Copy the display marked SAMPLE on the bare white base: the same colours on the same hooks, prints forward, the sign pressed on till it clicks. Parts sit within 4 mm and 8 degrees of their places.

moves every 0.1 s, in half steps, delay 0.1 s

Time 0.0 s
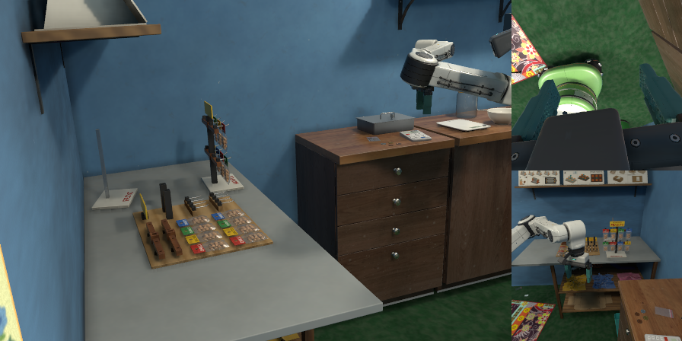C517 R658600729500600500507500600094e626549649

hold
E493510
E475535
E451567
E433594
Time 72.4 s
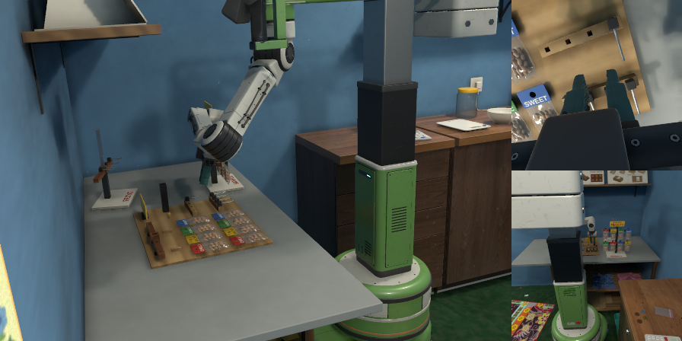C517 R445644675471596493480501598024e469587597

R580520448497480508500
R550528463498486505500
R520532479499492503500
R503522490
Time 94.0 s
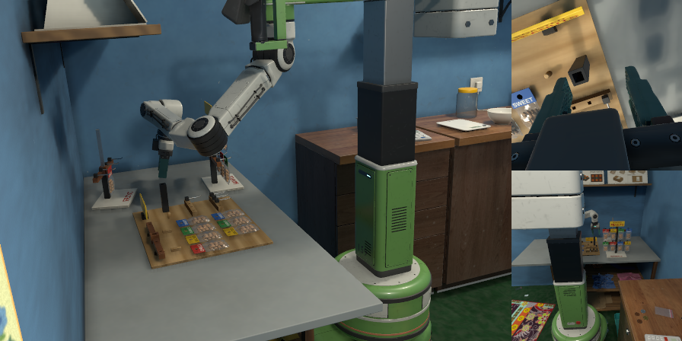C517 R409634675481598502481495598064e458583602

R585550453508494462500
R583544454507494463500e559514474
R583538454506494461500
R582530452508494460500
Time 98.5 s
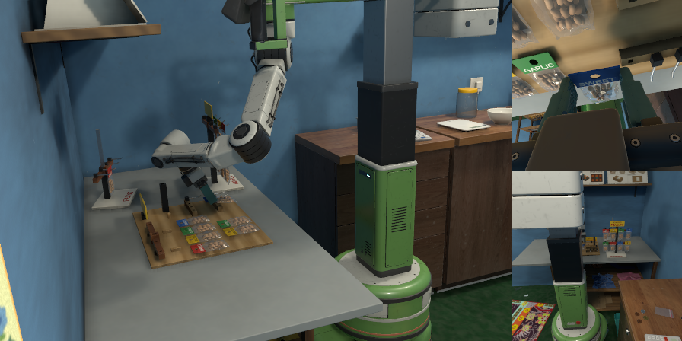C517 R451647649540591514470498595051e489585586

R443406525495504535500
R438412534493506535500
R434418544493506537500
R428430557493504537500
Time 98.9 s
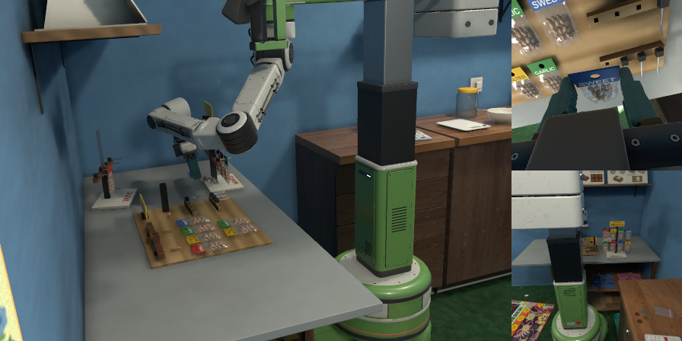C517 R439627655515599508475496597051e479577584

R425444565493504537500
R423460576493504535500e405474549
R423472583492504533500e405476560
R422484585492504533500e413482567
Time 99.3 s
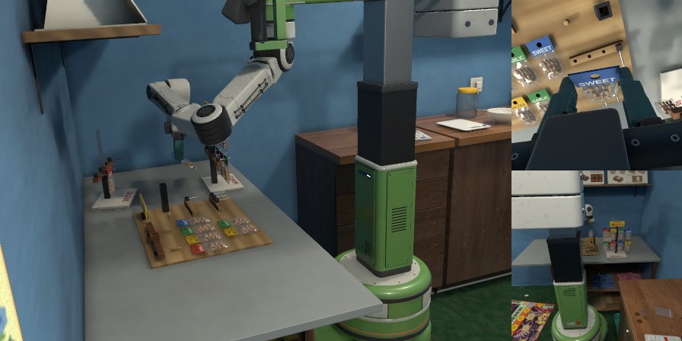C517 R423615668488599503479495598051e461572592

R422494585495504535500e424488574
R420502584495504535500e433492574
R416510581493504535500e440494576
R415522579493504535500e450498574
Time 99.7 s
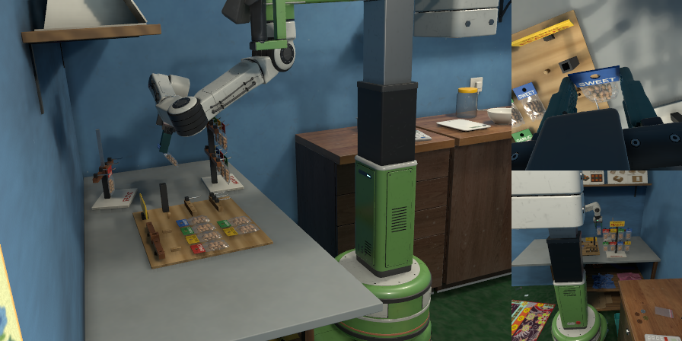C517 R406613687465593498483495598051e443568607

R416530575493506535500e460502572
R416538570493506535500e467508569
R417544566495506535500e476514568
R418548563494508533500e481516570
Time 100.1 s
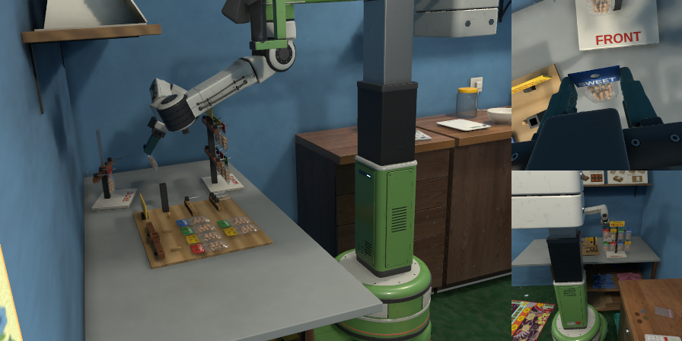C517 R388618703442581495488497599051e434568623

R420548563492508533500e484518573
R424546557494506533500e489518574
R428544551494506528500
R440536533495504519500
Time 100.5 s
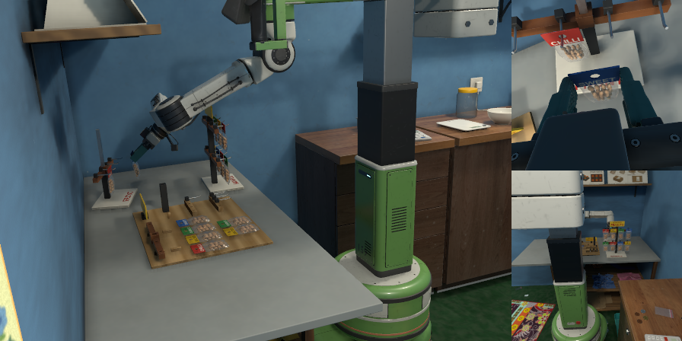C517 R371628717424565495493499600051e430572639

R454528514496502510500
R472516500500502504500
hold
R499504496
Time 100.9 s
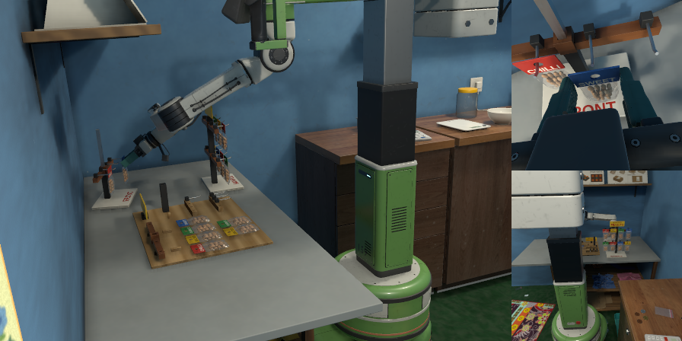C517 R360633722418557495495501600051e430574647

hold
hold
R491502495
R482506492
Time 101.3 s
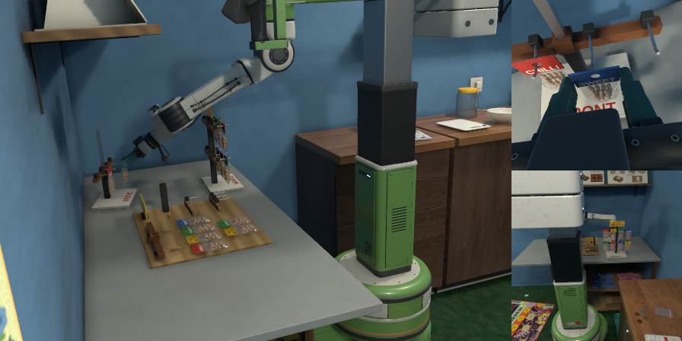C517 R360634722418557496495501600051e430574647

R477508492
R480508497501500502500e496496510
R476506499
R474504500
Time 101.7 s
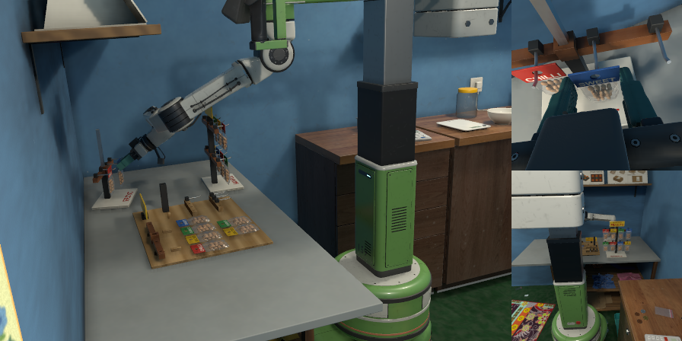C517 R356635721418557496495501600051e430574648

R478506500
R484508502
R491508499
hold
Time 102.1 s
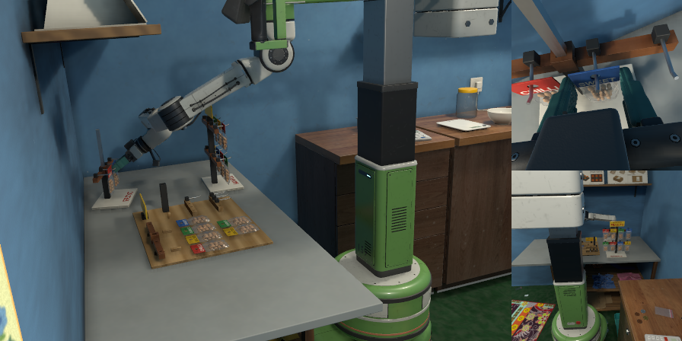C517 R351637721418557496495500600051e429574650

R500500500
hold
hold
hold
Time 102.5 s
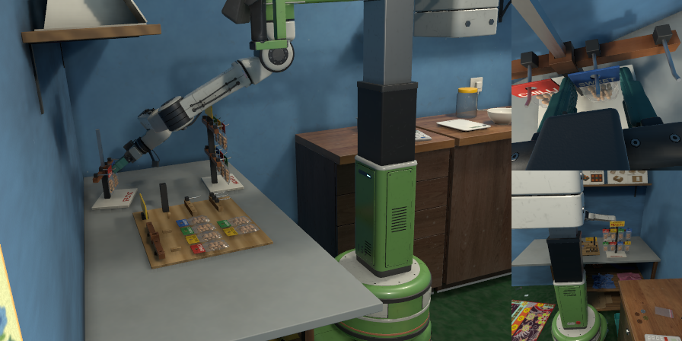C517 R351637721418557496495500600051e429574651

R500498500500498500513
hold
hold
hold
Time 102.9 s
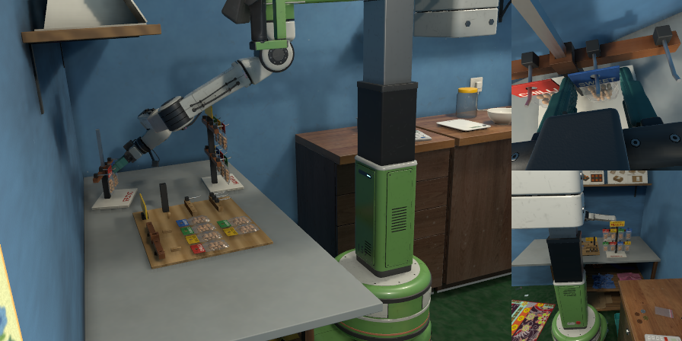C517 R351637721418557495494500600051e429574651

hold
hold
hold
R513490501
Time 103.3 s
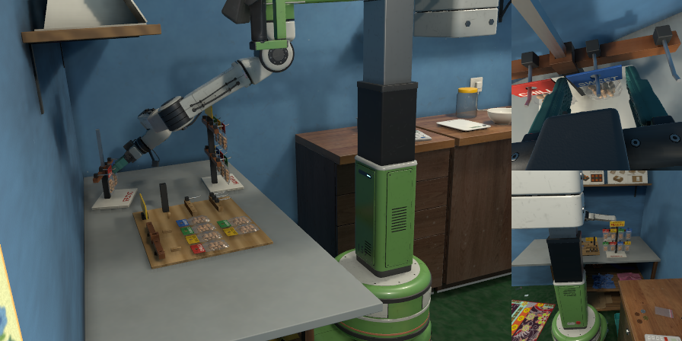C517 R351637721418557495494500600064e429574651

R533478502
R549472493499500496500e500492468
R555472482501500491500e501490459
R565480459504498483500e508492439
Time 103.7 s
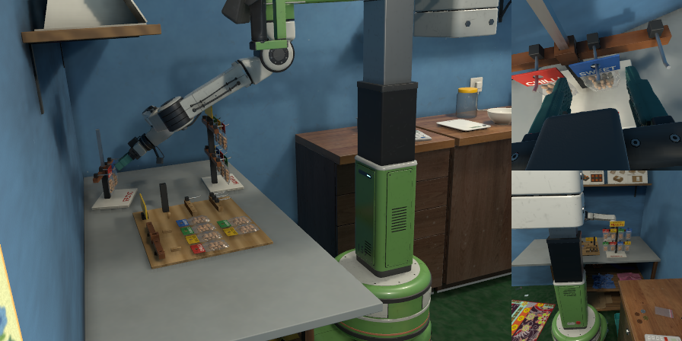C517 R357634720418557495495501600064e429574647

R574490433505496474500e517494418
R581496418506494467500e525496406
R584496414505494465500e531496406
R584498414505494465500e537498410
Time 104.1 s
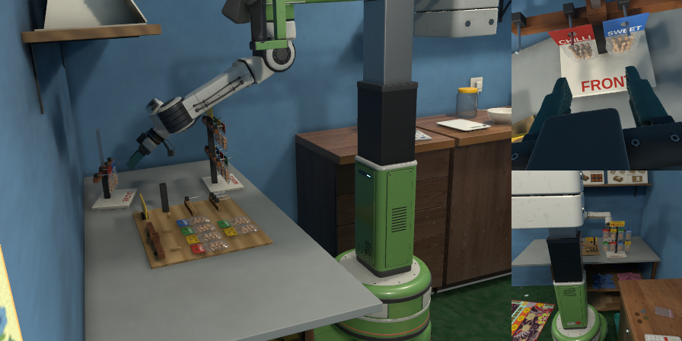C517 R372631708429570496492498600064e433572631

R584500414507494465500e544498411
R586504414507494463500e550498415
R587508415507494463500e557500417
R587512415507494465500e563500421
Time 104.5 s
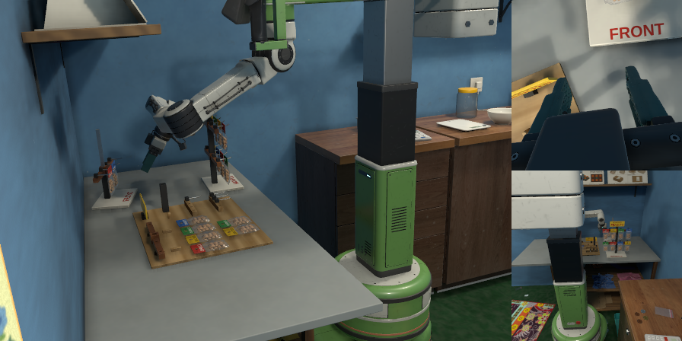C517 R390631690449586497488496599064e442572612

R587516415507494465500e569500425
R587518415507494465500e573500430
R587520415507492463500e577502434
R587522415507492463500e579500440
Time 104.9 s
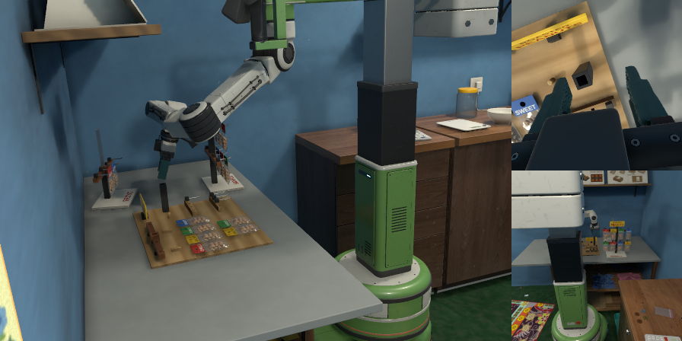C517 R409634672472596501482494598064e456572595

R585524416507494465500e583496443
R585526416507494465500e583494449
R585526416505494465500e583492456
R586524418505494465500e581490461
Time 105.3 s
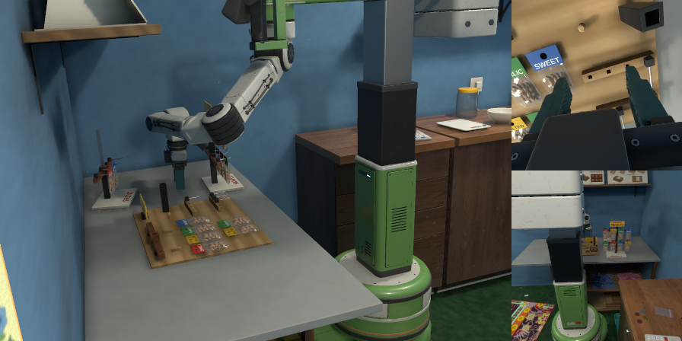C517 R427639655497600505476494597064e474571583

R586524418507496465500e579488466
R586524418507496465500e575488472
R585524416507496465500e568488477
R584524419505496465500e562488482
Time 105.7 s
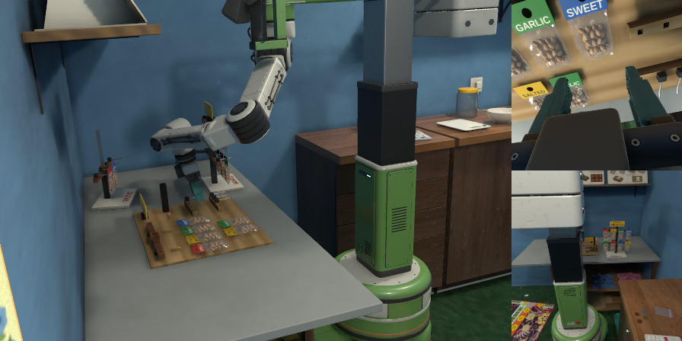C517 R445644637522597510471496596064e491569576

R582522420506496467500e555488487
R581524422506498467500
R576526426507498469500
R556530445504498477500
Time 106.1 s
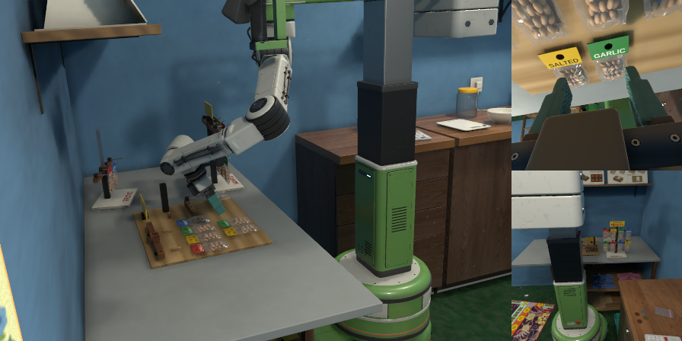C517 R463649620544588516468499595064e504567573

R529536471501498487500
R511528491
R504512499
R499502498
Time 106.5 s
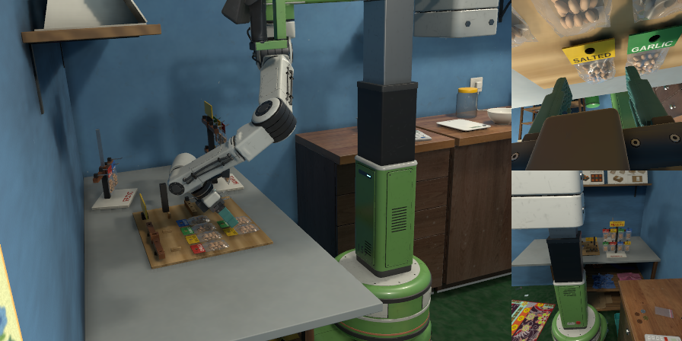C517 R471656613554582519467500594064e507569573

hold
hold
hold
R502514499
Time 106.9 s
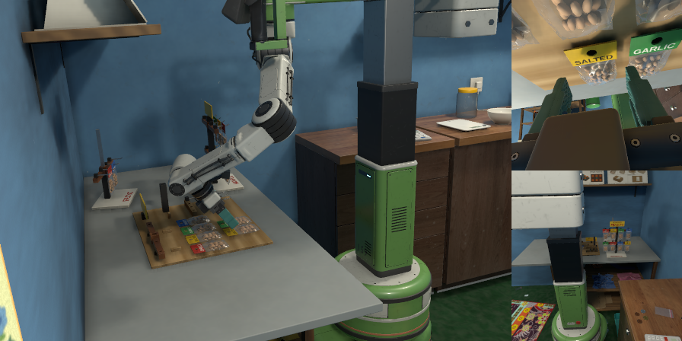C517 R471656612554582519467500594064e507569573

R503532501
R503538501502500499500
R502532499
R502518499
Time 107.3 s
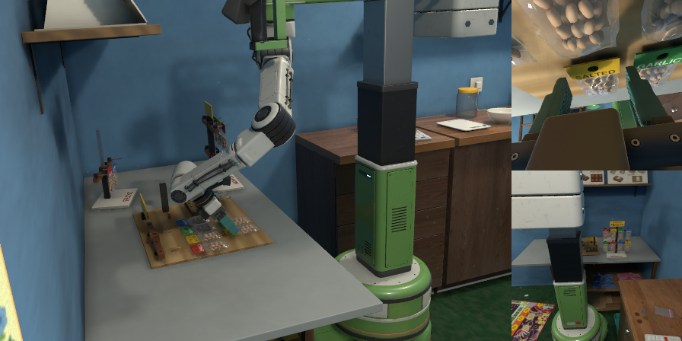C517 R471662612554582519467500594064e506572575

hold
hold
hold
R500500500500500500486
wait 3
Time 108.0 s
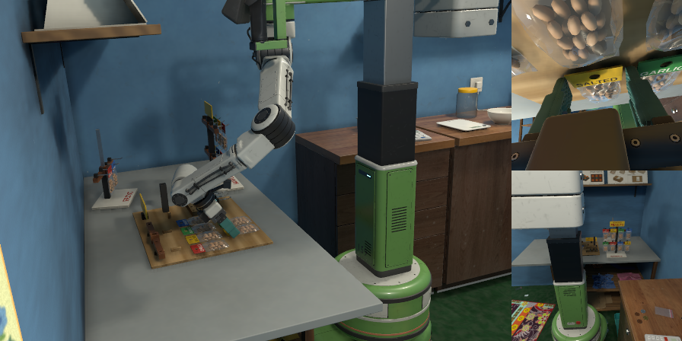C517 R472664612554582519467500594064e506574576

hold
hold
hold
hold
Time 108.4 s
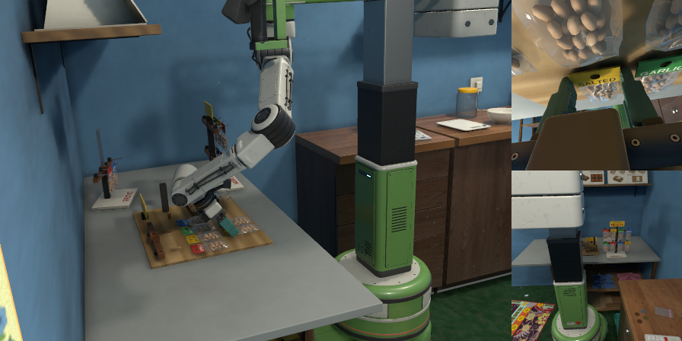C517 R472664612554582519467500594052e506574576

R498488501
R496468506499502503500e500478489
R490444517499506509500e501464482
R480424532498512516500
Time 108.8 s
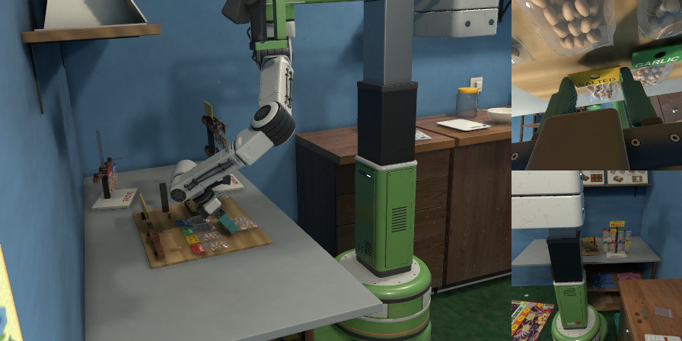C517 R471659613553583518468500595052e506572575

R470416544498514522500
R463416554498516527500
R457420560499514529500
R452424567499512529500
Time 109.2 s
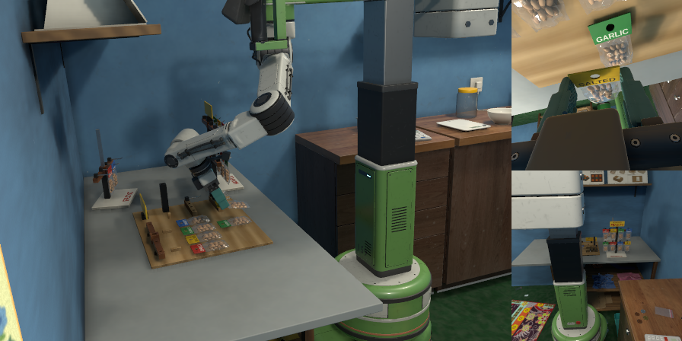C517 R464642623539591511479497598052e505563571

R445434572497512529500
R441442578497510531500e437492508
R436452582498508533500e426496515
R432462583498506533500
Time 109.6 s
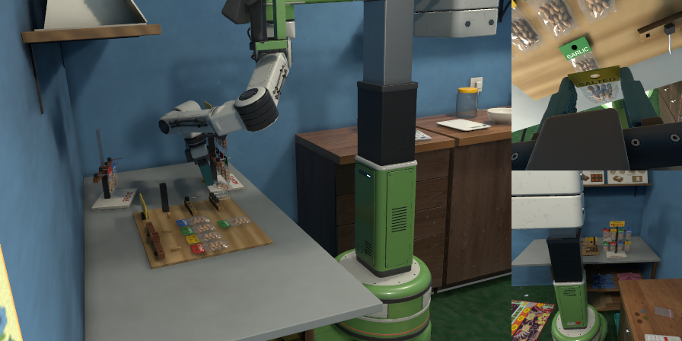C517 R452628639518598507488495599052e495560571

R429472585498504533500
R427480586498502533500
R425488586498502533500
R423498587498500533500
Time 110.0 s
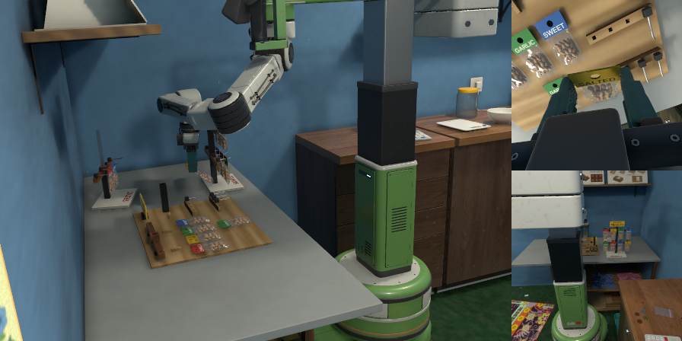C517 R436623657494600505492495600052e477563578

R423504587498498533500e413522563
R423506587498498533500e417520568
R422508585500498532500e428522572
R422508585499498530500e434524576
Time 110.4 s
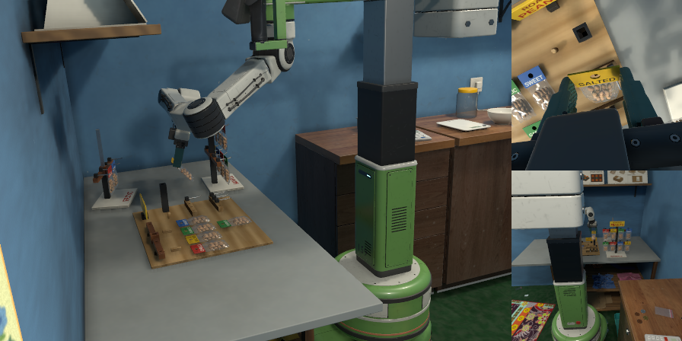C517 R420624676471596503493494600052e458568591

R422508585497498531500e436520577
R424508584497498531500e442518581
R424510584497498531500e447516584
R424510584497500529500e453512586
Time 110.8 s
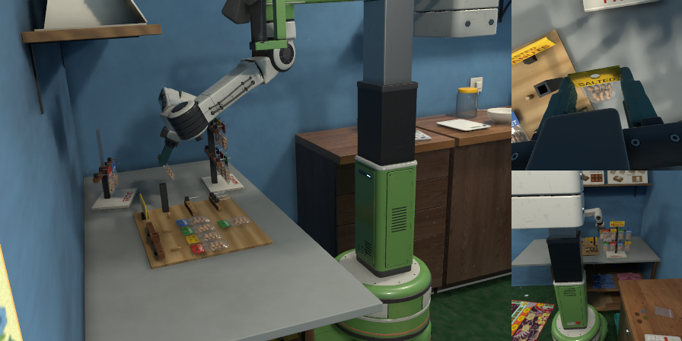C517 R403625694450587502492494599052e445572608

R424510584497500529500e458510588
R425510582496500527500e462508588
R426512584495500526500e466506593
R426512584494500524500e470502596
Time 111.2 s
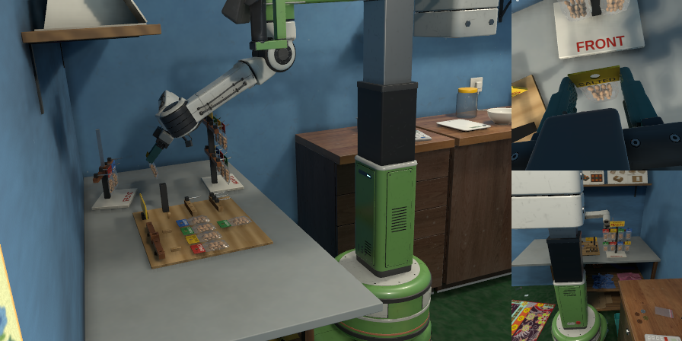C517 R387627712434575500493494600052e435574627

R426512584494500522500e475500598
R427514581492502523500e480498601
R430514578493502520500e488496600
R433514570494502517500e494496593
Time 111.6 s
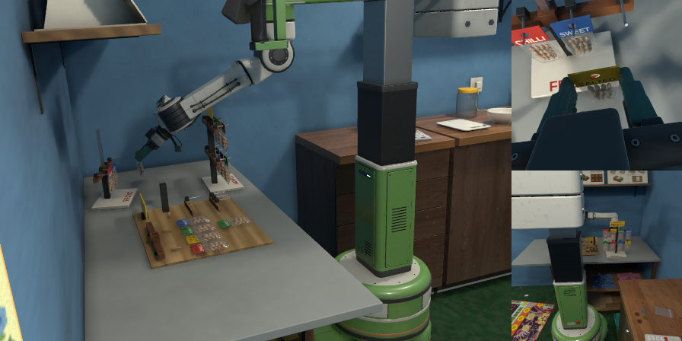C517 R372630731423563497494498600052e429574649

R441516552494502513500e498496576
R452516526
R466512507497500503500
hold
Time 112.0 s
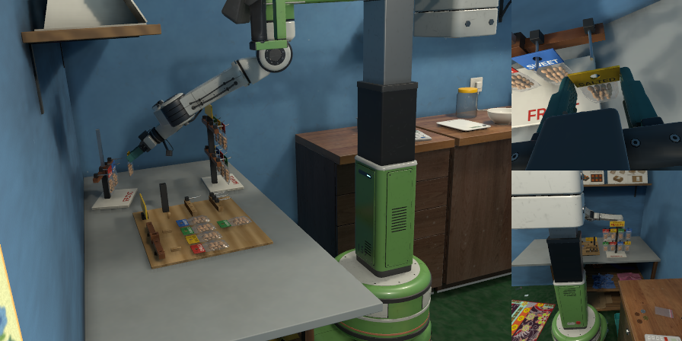C517 R361633741418557496495500600052e429574665

R497502497
hold
hold
hold
R488502496502500499500
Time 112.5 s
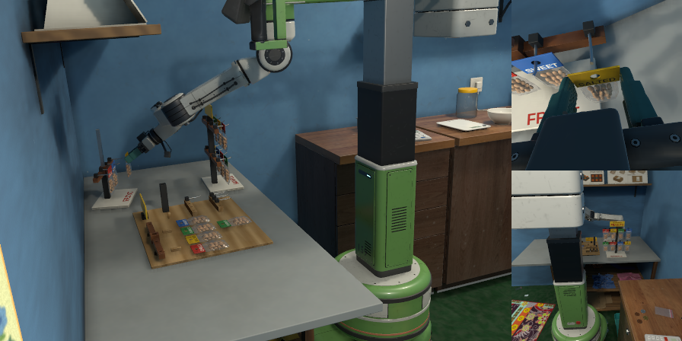C517 R360634740418557495495501600052e429574666

R476504494
R474506495
R478508498
R476508499
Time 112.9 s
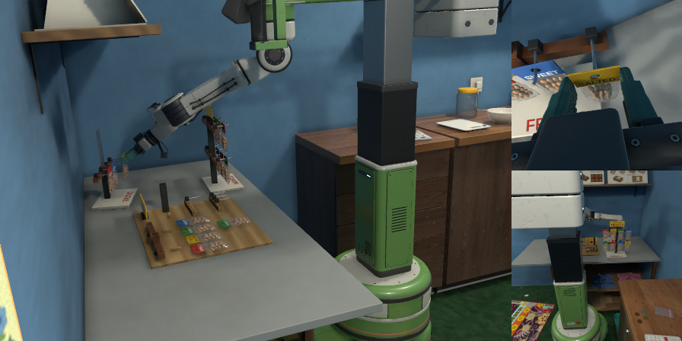C517 R356635740418557496495500600052e429574667

R474506500
R478506498
R486506497
R494504500
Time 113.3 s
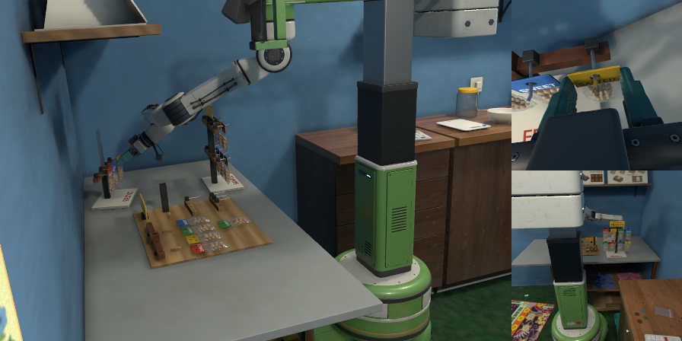C517 R351636739418557495495500600052e429574669

R498502501
hold
hold
hold
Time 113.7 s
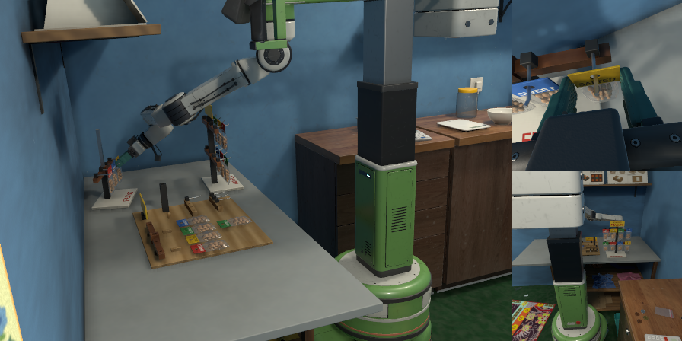C517 R350637739418557496495500600052e430574670

R500498500500500500512
hold
hold
hold
hold
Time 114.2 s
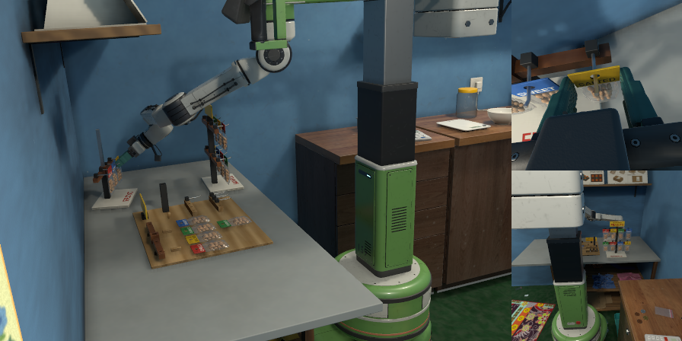C517 R350637739418557496495500600055e429574670

hold
R504498500
R520488501
R536476498e494494474
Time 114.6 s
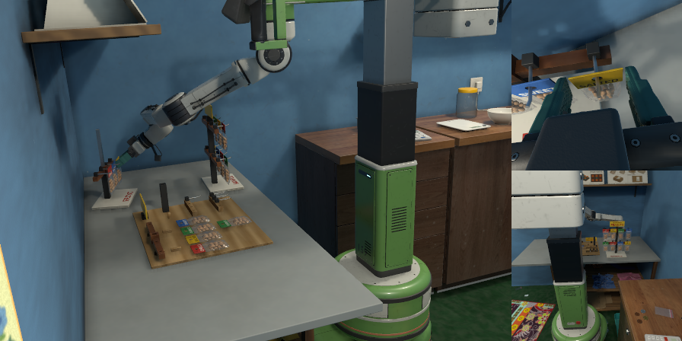C517 R350637739418557496495500600064e429574670

R548470491501500497500e491492463
R558474477503498490500e495496450
R567484452504496479500e499502429
R575492429506496472500e506504407
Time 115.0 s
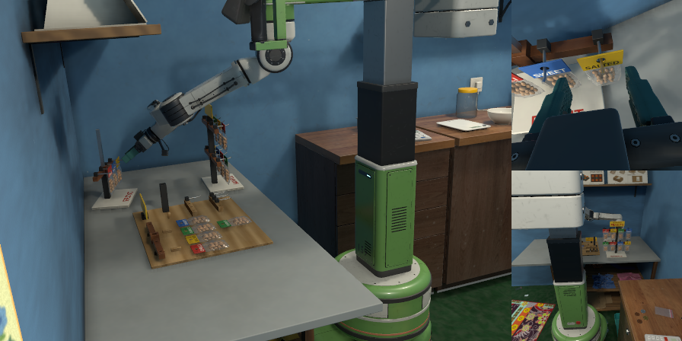C517 R360632737420560496495499600064e428573662

R578496415506496467500e512508400
R582498413505494465500e519508402
R582500413507494463500e525510408
R581502413507494463500e532512409
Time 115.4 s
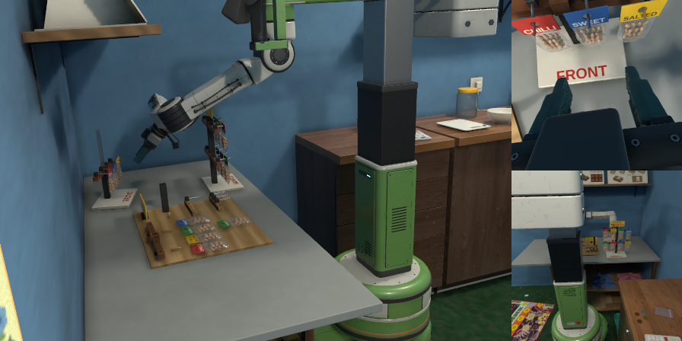C517 R376630721435576497491496600064e431574641

R583506413507494465500e540514411
R584510414505494465500e545514415
R583514413505494464500e551516419
R582516415507494463500e558516420
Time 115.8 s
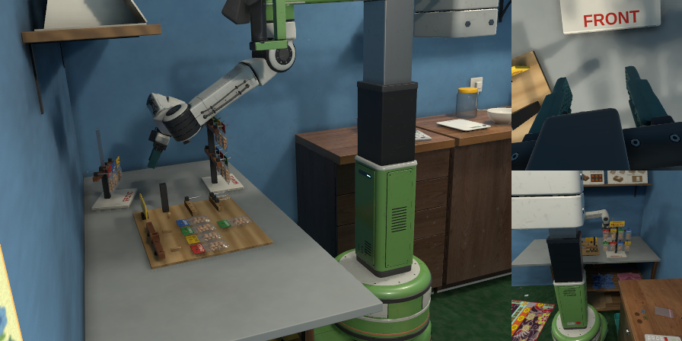C517 R394631703456590499486494599064e439577622

R582518415507492463500e564518424
R582522415507492465500e570516427
R582526415507494465500e576514431
R582524415507494465500e580512436
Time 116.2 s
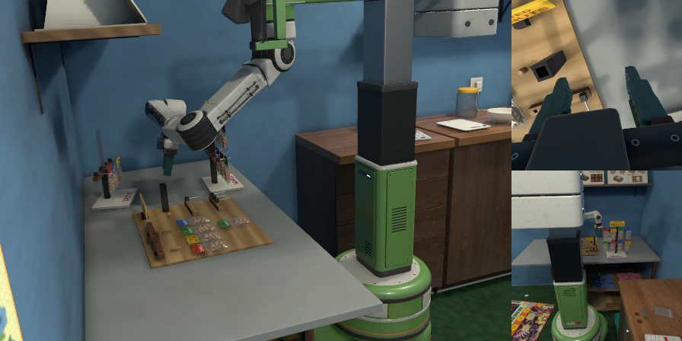C517 R411635685480598502480494598064e452580606

R583524417507494465500e581508439
R583526417507494465500
R582524415505494464500
R583524417505496464500
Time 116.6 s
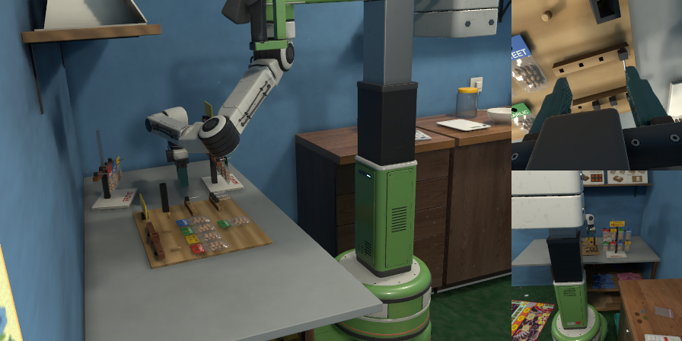C517 R428640667505600507474494596064e470582593

R583524417507496465500
R582526415507496465500e576488463
R580524416507496465500
R579524417505498465500
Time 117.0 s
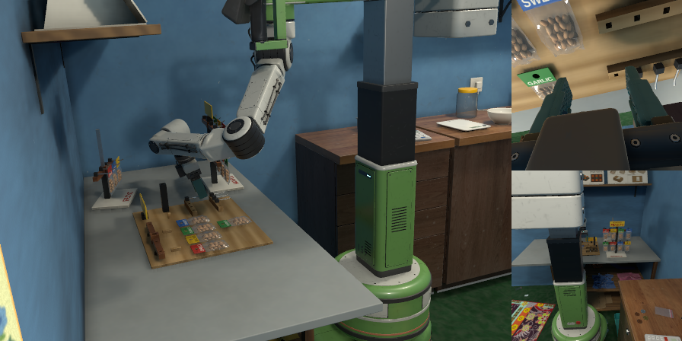C517 R446646649529595513470496595064e487582584

R576526422506498467500
R569528429505498470500
R546532453503498480500
R521534478
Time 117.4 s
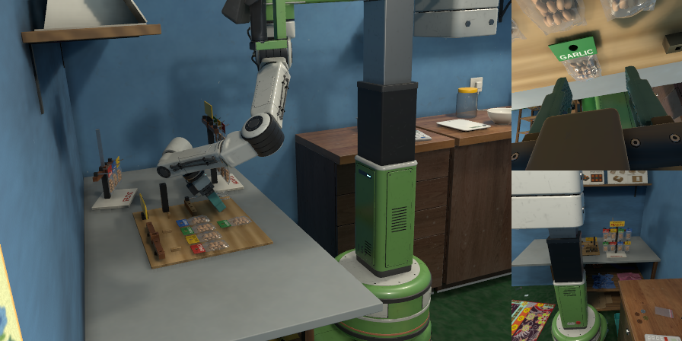C517 R462651633550584518468499595064e500580580

R508524493501500497500
hold
hold
hold
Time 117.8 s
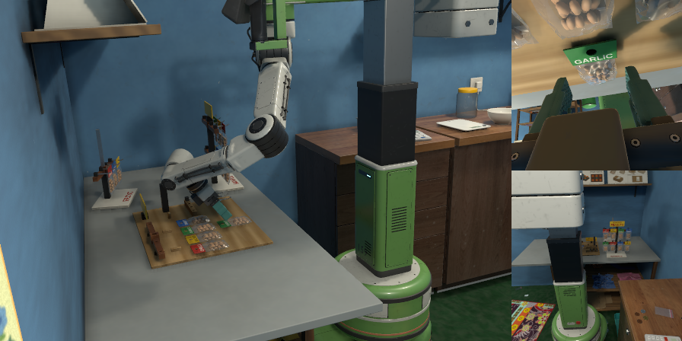C517 R465656629554582519467500595064e501581580

R500516500
R502532499497498499500
R502538499
R500532500500500500500
